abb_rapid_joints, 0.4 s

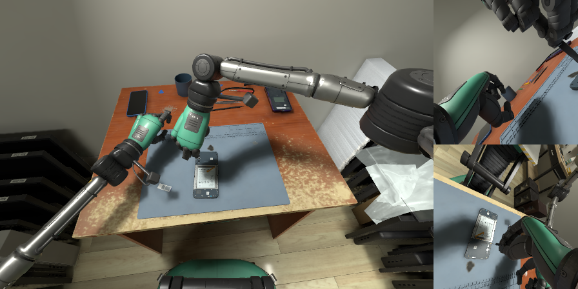R joints 89 16 -90 83 109 -79 -101, 437 59 850, 22 12 -97, -92 34 -17, 0, tips 16 36 125, 21 47 122, 4 52 123, -9 33 67, -19 34 62. L joints 4 39 -20 109 -20 -3 45, 555 162 822, 74 -24 -63, -53 37 -76, 11, tips 17 -29 106, 18 -65 108, 7 -44 74, -10 -40 66, -21 -39 60. Torso joints 218. Base. Head 0 44. Camera 148 0 1259, 60 0 -80, 0 -100 0
T_ROB_R: MoveAbsJ [89.3,16.4,-89.8,83.0,109.3,-79.4,-101.0], vmax, fine, tool0;
T_ROB_R: g_MoveTo 0.0;
T_ROB_R: Set_thumb [15.5,36.1,124.9];
T_ROB_R: Set_index [21.0,47.3,122.1];
T_ROB_R: Set_middle [4.2,51.6,123.0];
T_ROB_R: Set_ring [-8.7,32.9,67.0];
T_ROB_R: Set_little [-19.5,33.8,62.3];
T_ROB_L: MoveAbsJ [4.1,38.6,-19.7,109.3,-19.6,-3.2,45.3], vmax, fine, tool0;
T_ROB_L: g_MoveTo 10.6;
T_ROB_L: Set_thumb [17.4,-28.6,106.3];
T_ROB_L: Set_index [17.8,-64.8,107.8];
T_ROB_L: Set_middle [6.5,-43.6,74.0];
T_ROB_L: Set_ring [-9.6,-40.1,65.9];
T_ROB_L: Set_little [-20.9,-39.2,59.7];
Set_torso [217.6];
Set_base [0.0,0.0,0.0];
Set_head [0.1,43.9];

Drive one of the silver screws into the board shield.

T_ROB_R: MoveAbsJ [89.1,18.4,-89.6,86.4,107.3,-74.6,-90.5], vmax, fine, tool0;
T_ROB_R: Set_thumb [14.8,41.0,123.5];
T_ROB_R: Set_index [20.8,45.9,120.9];
T_ROB_R: Set_middle [4.4,50.0,122.5];
T_ROB_R: Set_ring [-8.8,32.0,67.8];
T_ROB_R: Set_little [-19.0,33.4,62.5];
T_ROB_L: g_MoveTo 11.1;
T_ROB_L: Set_thumb [17.3,-28.0,106.5];
T_ROB_L: Set_index [18.0,-64.7,107.8];
T_ROB_L: Set_middle [6.5,-43.7,74.2];
T_ROB_L: Set_ring [-9.6,-40.0,65.8];
T_ROB_L: Set_little [-20.6,-39.3,59.8];
Set_base [0.0,0.1,0.0];
Set_head [0.2,43.9];
